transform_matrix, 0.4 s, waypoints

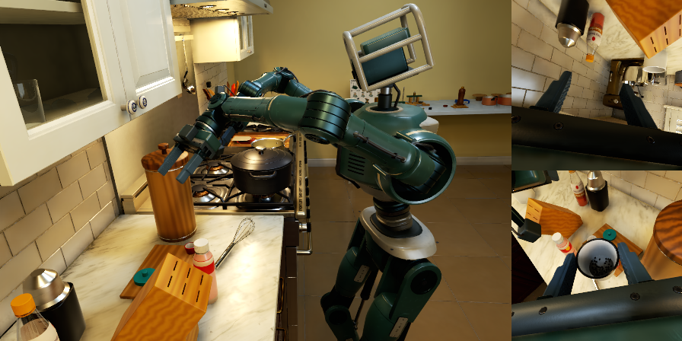R 527 -50 1268, 63 53 -57, 65 -76 1, 57. L 622 169 1269, 64 50 -58, -62 78 0, 68. Base. Camera 506 925 1565, -10 -92 -38, -99 13 -6
right matrix: 0.427 0.650 0.629 0.527 0.374 -0.760 0.532 -0.050 0.823 0.008 -0.567 1.268; gripper: 0.057
left matrix: -0.455 -0.620 0.639 0.622 -0.363 0.784 0.503 0.169 -0.814 -0.003 -0.582 1.269; gripper: 0.068
base: 0.000 0.000 0.000

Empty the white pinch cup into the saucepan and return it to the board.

right matrix: 0.265 0.877 0.401 0.484 0.501 -0.480 0.720 -0.084 0.824 0.010 -0.567 1.276; gripper: 0.052
left matrix: -0.451 -0.619 0.643 0.643 -0.362 0.786 0.502 0.133 -0.816 -0.006 -0.578 1.176
